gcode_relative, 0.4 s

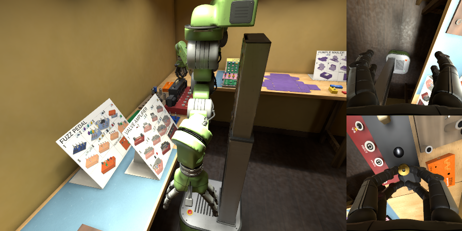R 378 -599 187, -1 -3 -100, 95 -31 0, 19, tips 18 -18 147, 18 17 146, -18 9 144, -18 -8 144. L 45 573 204, 0 0 -100, 99 12 0, 126, tips 18 74 147, 18 -74 147, -18 -74 147, -18 74 147. Base. Camera -24 904 722, 27 -81 -51, -96 -29 -4

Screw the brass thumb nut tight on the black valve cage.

T1 G91 G1 X-10.3 Y11.0 Z0.7 A-0.2 B0.4 C-48.6 S3.0
T1 M100 (thumb) -0.2 -3.7 1.8
T1 M100 (index) 0.0 4.6 2.4
T1 M100 (middle) 0.0 5.8 2.7
T1 M100 (ring) 0.0 -5.6 2.5
